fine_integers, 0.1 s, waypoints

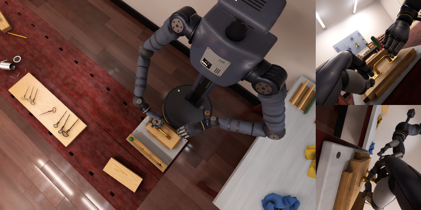R 466 -42 928, 62 62 -49, -70 72 3, 0, tips 17 37 106, 19 56 108, 6 44 68, -10 41 60, -22 40 55. L 391 81 952, 57 -35 -74, -63 39 -67, 2, tips 15 -38 124, 21 -55 125, 4 -55 125, -12 -56 121, -28 -58 109. Base. Camera 601 64 2089, -21 -17 -96, -65 76 1
46562,-4184,92819,-7784,19750,4956,0,1733,3652,10593,1850,5625,10803,641,4423,6759,-1027,4150,6042,-2187,4046,5466,39115,8119,95152,-12843,23162,-8861,227,1508,-3804,12414,2093,-5549,12544,404,-5513,12537,-1237,-5572,12149,-2762,-5820,10923,0,0,0

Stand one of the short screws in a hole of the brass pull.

46562,-4184,92619,-7791,19790,4946,0,1750,3834,10554,1855,5397,10655,627,4352,6814,-970,4101,6014,-2096,4035,5384,39115,8140,95160,-12843,23161,-8865,227,1508,-3804,12414,2093,-5549,12544,404,-5513,12538,-1237,-5572,12149,-2762,-5820,10923,2,0,1
